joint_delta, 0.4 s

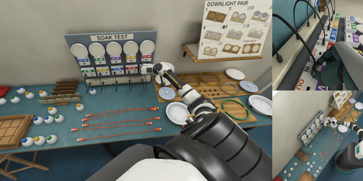R joints 11 47 84 80 -39 -104, 565 -491 156, 75 -33 -57, 42 91 2, 0, tips 16 39 124, 16 59 127, 7 45 62, -10 43 56, -22 42 51. Torso joints 438. Base. Head -36 50. Camera 51 -49 717, 52 -38 -76, -59 -81 0

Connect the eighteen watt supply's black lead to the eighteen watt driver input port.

R508498488507499484500t501517493i503479492m500500500r500500500l500500500
